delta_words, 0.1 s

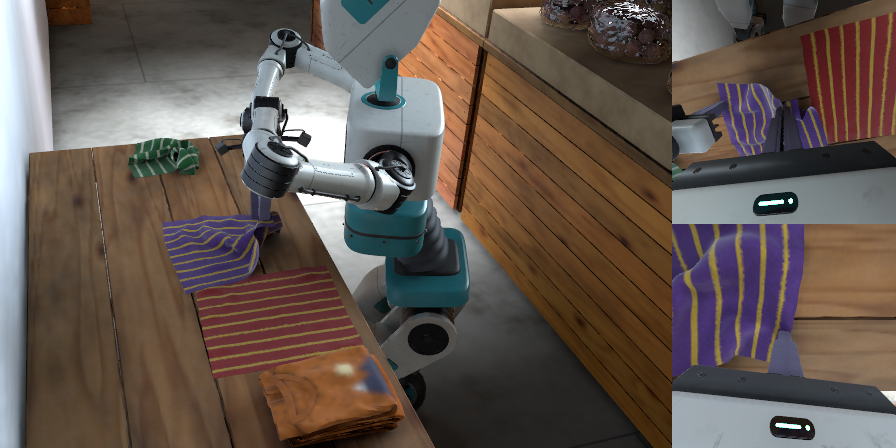R -148 1051 1704, 0 100 0, -16 0 99, 0. L -113 939 1525, -2 100 4, 21 4 -98, 2. Base. Camera 1864, 3 53 85, 100 -6 0

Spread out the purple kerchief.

R left 8 down 2 away 20 ccw 1 open 1 L right 2 down 13 away 12 tipnear 1 ccw 1 open 1
